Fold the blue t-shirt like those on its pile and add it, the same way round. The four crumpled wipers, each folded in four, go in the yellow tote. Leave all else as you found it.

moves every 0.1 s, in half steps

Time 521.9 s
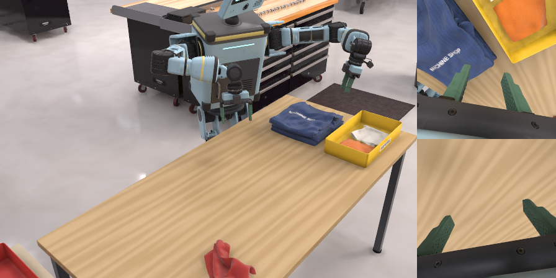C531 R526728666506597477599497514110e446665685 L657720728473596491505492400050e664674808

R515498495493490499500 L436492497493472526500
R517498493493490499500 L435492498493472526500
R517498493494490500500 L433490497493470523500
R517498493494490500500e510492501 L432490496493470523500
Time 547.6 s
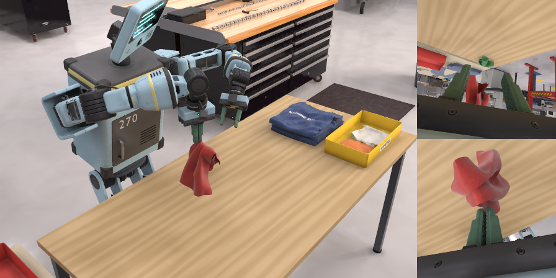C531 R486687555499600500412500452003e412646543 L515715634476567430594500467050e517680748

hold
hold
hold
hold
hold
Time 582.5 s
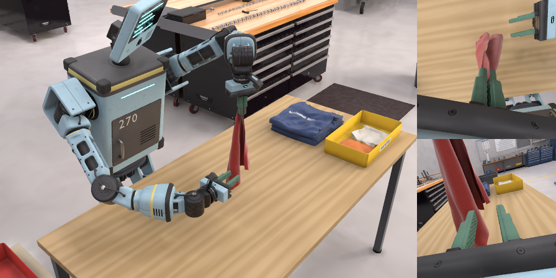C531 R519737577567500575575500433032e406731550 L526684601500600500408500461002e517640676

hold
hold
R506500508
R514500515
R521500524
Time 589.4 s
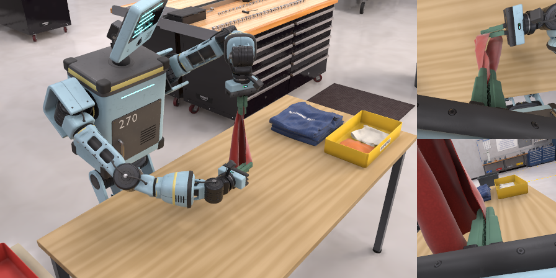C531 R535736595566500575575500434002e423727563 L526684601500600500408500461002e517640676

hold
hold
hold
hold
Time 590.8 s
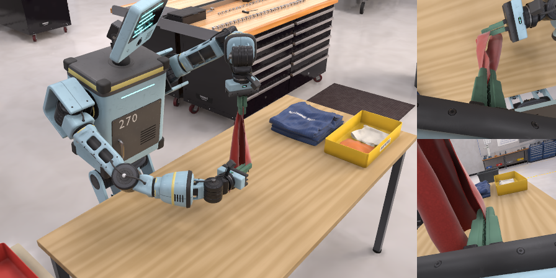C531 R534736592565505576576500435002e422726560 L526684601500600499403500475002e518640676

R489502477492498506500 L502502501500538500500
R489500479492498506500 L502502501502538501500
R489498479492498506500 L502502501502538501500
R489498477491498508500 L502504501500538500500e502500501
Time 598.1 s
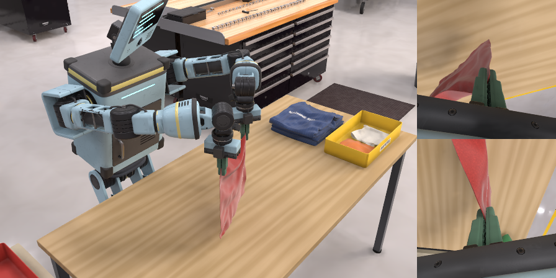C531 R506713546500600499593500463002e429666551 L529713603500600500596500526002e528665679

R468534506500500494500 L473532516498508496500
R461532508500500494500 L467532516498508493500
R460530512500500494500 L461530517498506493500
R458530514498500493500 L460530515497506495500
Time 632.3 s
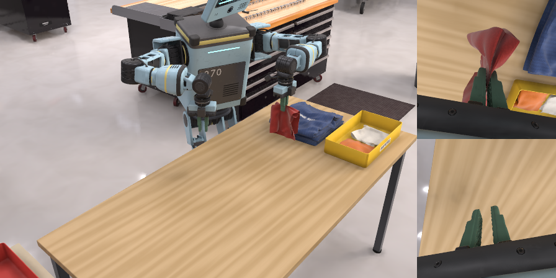C531 R488729649500600500599500488016e415670673 L583725687501600502569498572004e625671749

L590500528501500498500e537498551
L590500528503500497500e533496550
L587498529503498497500e529500549
L587498529e527502551
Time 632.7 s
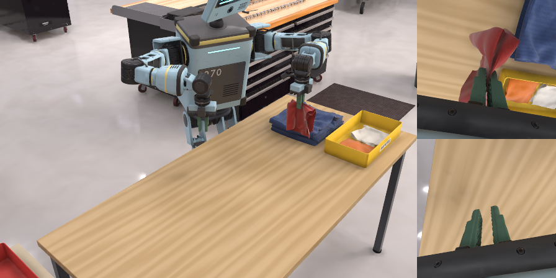C531 R488729649500600500599500488016e415670673 L602725693502600503569496573004e633671760

L588500530501500498500
L590502531503500497500
L587498531503498497500
L584498532503498497500
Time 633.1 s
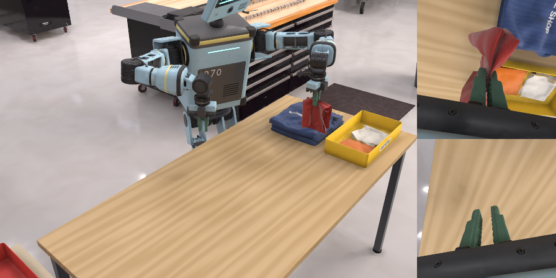C531 R488729649500600500599500488016e415670673 L621725699504600504568494573004e638672770

L583500533
L579502532503500497500
L574502531504498495500
L573502529504498495500
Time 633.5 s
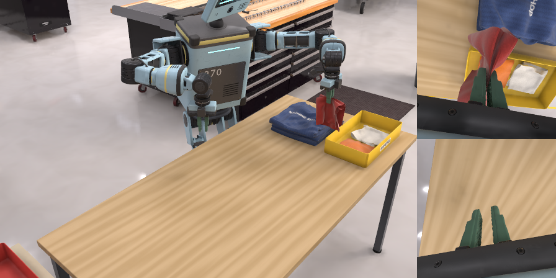C531 R488729649500600500599500488016e415670673 L638725706506600506567492573004e641673778

L571502528503500497500e506496524
L571504531503500497500
L571504531504500495500
L571508531504500495500
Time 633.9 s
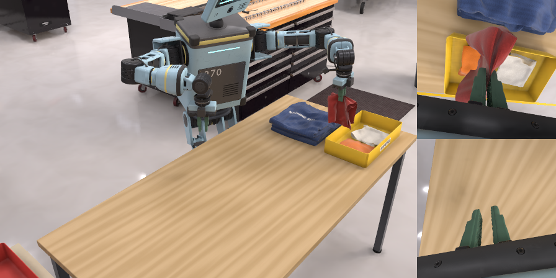C531 R488729649500600500599500488016e415670673 L654726712508599509567488573004e642673783

L571508531504500495500
L570508532504498495500
L570508532504498495500
L570510532504500495500
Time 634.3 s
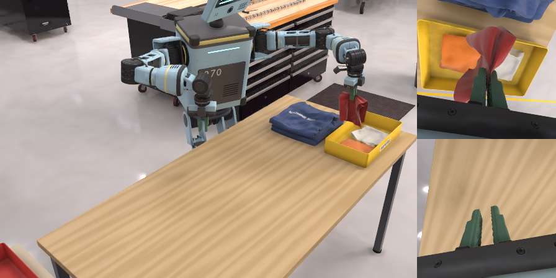C531 R488729649500600500599500488016e415670673 L669728719510599511566485573004e643675786

L569510534504500495500
L567512535504500495500
L566512534504500495500
L554508529
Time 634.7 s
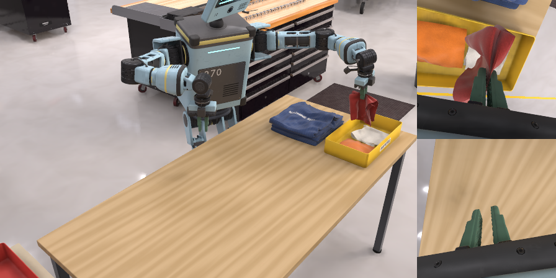C531 R488729649500600500599500488016e415670673 L684731726513598514566481573004e643676787

L538506520503498497500
L520502510
L506500502
hold
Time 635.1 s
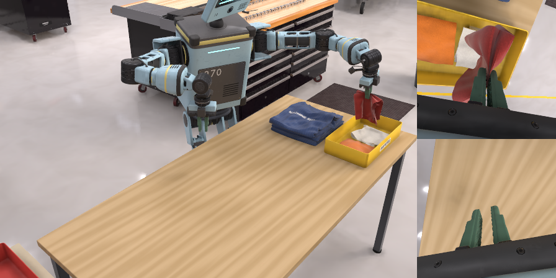C531 R488729649500600500599500488016e415670673 L689731729514598516565479573004e643677786

hold
hold
hold
hold
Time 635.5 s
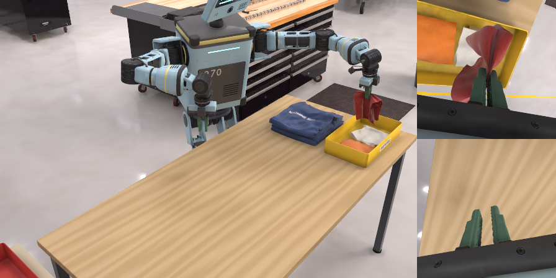C531 R488729649500600500599500488016e415670673 L689731729514598516565479573004e643677786

hold
hold
hold
hold
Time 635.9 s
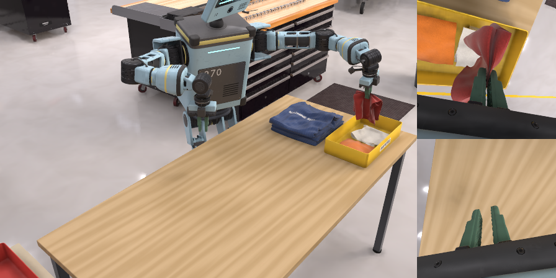C531 R488729649500600500599500488016e415670673 L689731729514598516565479573004e643677786

hold
hold
hold
hold
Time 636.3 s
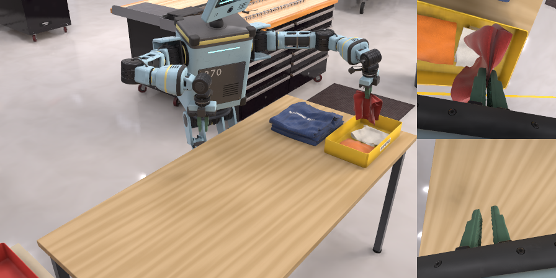C531 R488729649500600500599500488016e415670673 L689731729514598516565479573004e643677786

hold
hold
hold
hold
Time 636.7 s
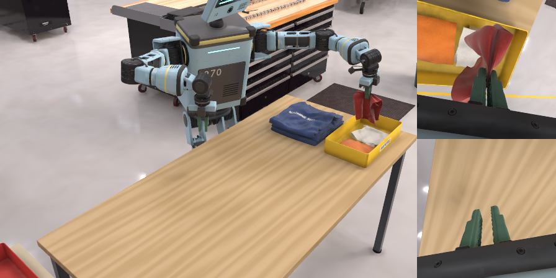C531 R488729649500600500599500488016e415670673 L689731729514598516565479573004e643677786

hold
hold
hold
hold
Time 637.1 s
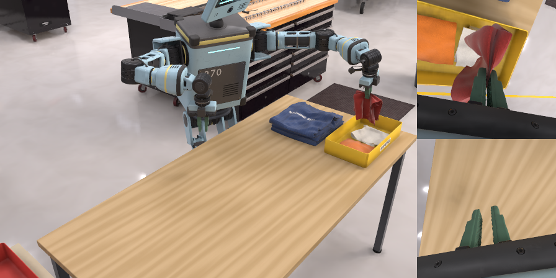C531 R488729649500600500599500488016e415670673 L689731729514598516565479573004e643677786

hold
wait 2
L509508502503500497500
L520516504507500495500
L527530503509502492500
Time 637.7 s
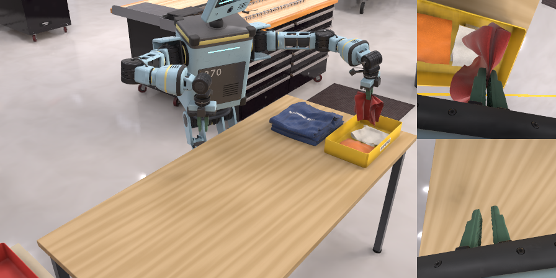C531 R488729649500600500599500488016e415670673 L692734730516597519564475572004e643677785

L531540498512502489500
L524546494513500488500
L512546492512500489500
L503546487507500492500
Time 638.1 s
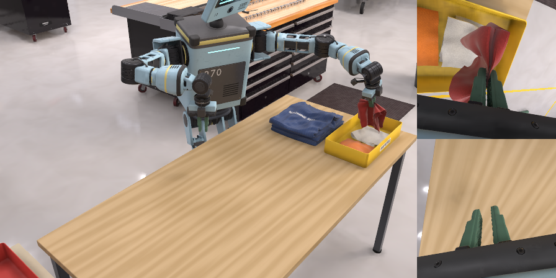C531 R488729649500600500599500488016e415670673 L696743728524593527562464569004e641681777

L498544485505500494500
L490542481504500495500
L486540480504500495500
L483536477e490510475
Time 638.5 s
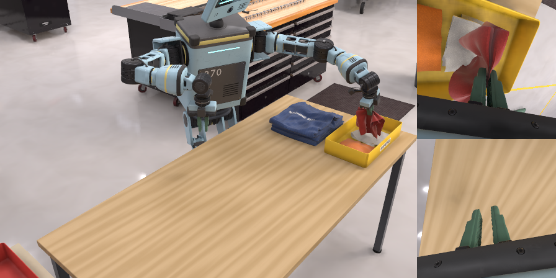C531 R488729649500600500599500488016e415670673 L694752724527592530561460568004e639685771

L479534476
L477528475
L477526475
L474524472
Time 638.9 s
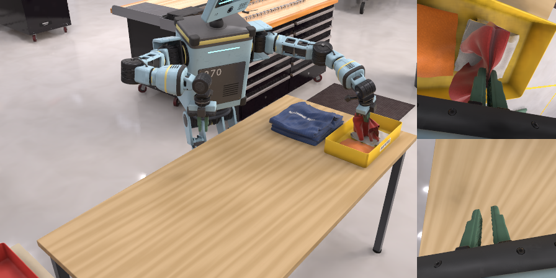C531 R488729649500600500599500488016e415670673 L689758719527592530561460568004e636688766

L474522472
L474522469
L475522470
L474522472
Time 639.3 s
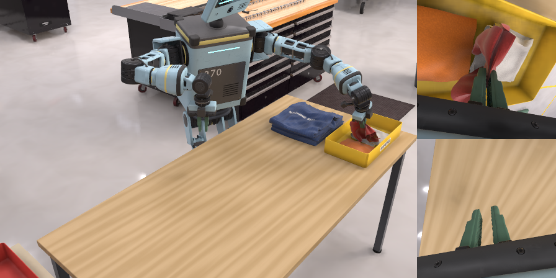C531 R488729649500600500599500488016e415670673 L683763713527592530561460568004e633691761

L474520472497502503500
L474522472495502506500
L476522473493500505500
L476520473492500506500
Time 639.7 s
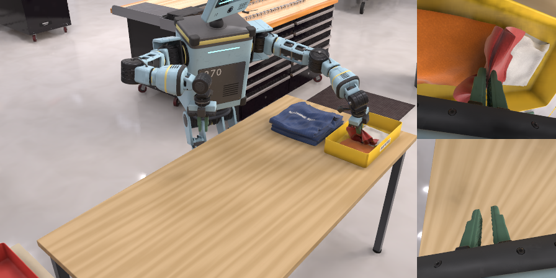C531 R488729649500600500599500488016e415670673 L678768707524593526562464569004e631693757

L475520470491500508500
L475520470491500508500
L474520472491500508500
L476520473491500508500
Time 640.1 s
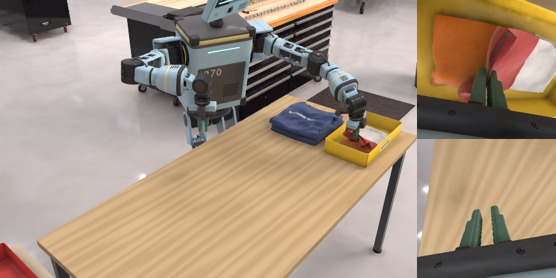C531 R488729649500600500599500488016e415670673 L672772701518596520564473572004e629696755

L476522473492500509500
L479522476491500511500
L480520477489500509500
L482518478489500509500
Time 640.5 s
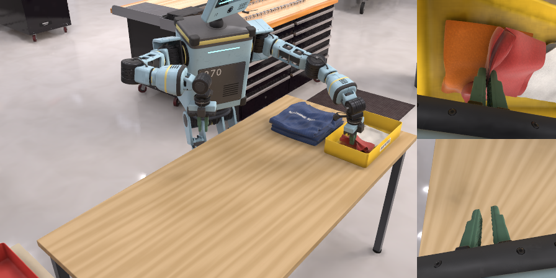C531 R488729649500600500599500488016e415670673 L668777695511598513566483573004e626699752

L482518478489500509500
L485516484491500508500
L489512488491500508500
L495508493
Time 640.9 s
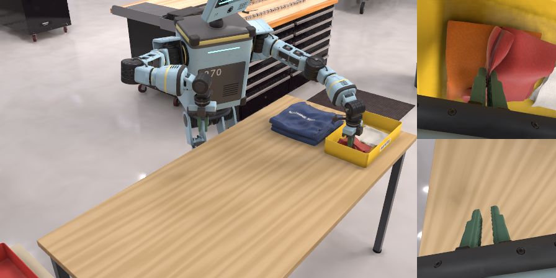C531 R488729649500600500599500488016e415670673 L665779692506600506566491574004e625701752

hold
hold
hold
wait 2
L500500500500500500513
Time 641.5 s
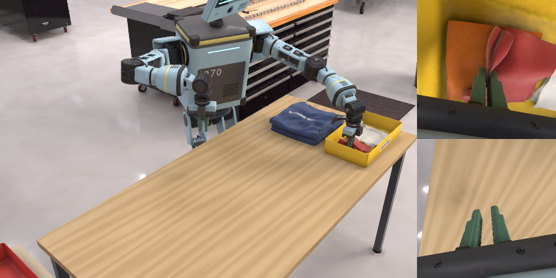C531 R488729649500600500599500488016e415670673 L665780692506600506567492574005e625701752

hold
hold
hold
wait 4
L497504497497500503500
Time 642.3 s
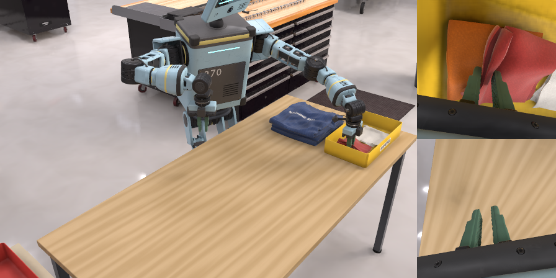C531 R488729649500600500599500488016e415670673 L665780692505600506567492574017e625701752

L494508492493500505500
L488510484492500506500
L483510480491500508500
L479508479
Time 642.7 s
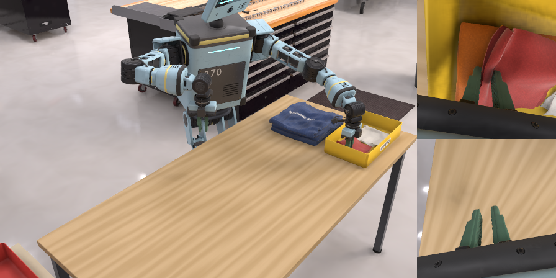C531 R488729649500600500599500488016e415670673 L662782689500600500567500575018e624703751

L483502483
L489482485
L495462493
L500448500
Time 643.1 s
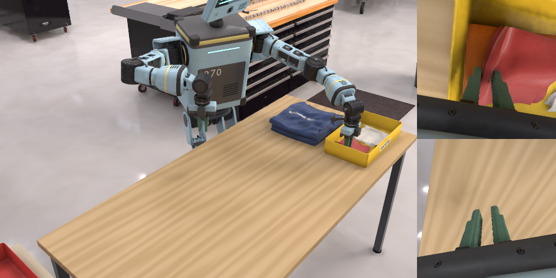C531 R488729649500600500599500488016e415670673 L660777686501600500567500575018e625701751

L502444501
L502444501
L500442503
L499434513
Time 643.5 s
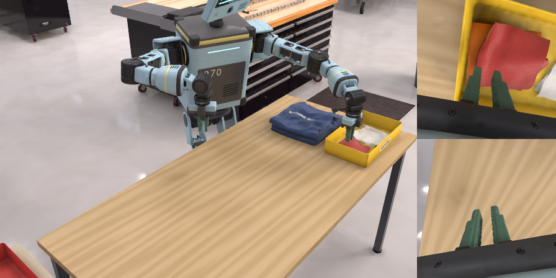C531 R488729649500600500599500488016e415670673 L660764687500600500567500575017e629694755

L499426528500502500500
L497428546
L494432558502502501500
L493438566502502501500
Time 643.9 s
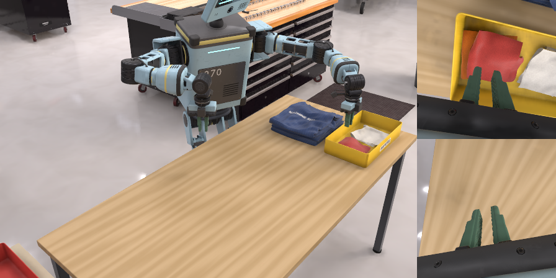C531 R488729649500600500599500488016e415670673 L659749697501600500568499573017e637686768

L493440568
L492442570500502503500
L490444569
L492454557502502501500e511478560
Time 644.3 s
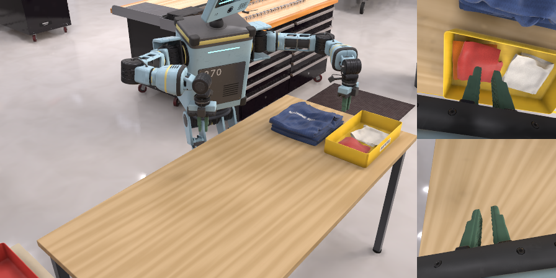C531 R488729649500600500599500488016e415670673 L657737712500600500569500573017e643681785

L494468540e506482542
L497484521
hold
hold
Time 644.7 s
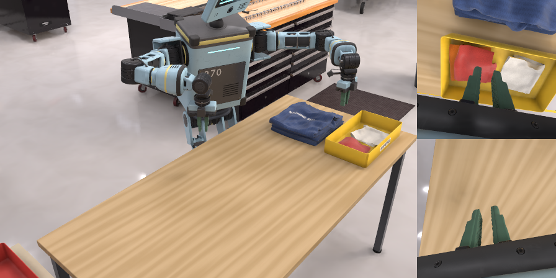C531 R488729649500600500599500488016e415670673 L657734716500600500569500572017e644679790

L500500500500500500500
L500500500
L500500500500494500540
L500500500500464500540
L500500500500430500540
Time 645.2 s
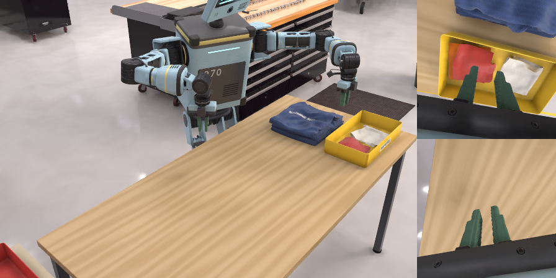C531 R488729649500600500599500488016e415670673 L657734716500600500561500579034e644679790

L500500500500412500536
L500500500500410500500
L500500500498410499500
L500502500498410499500
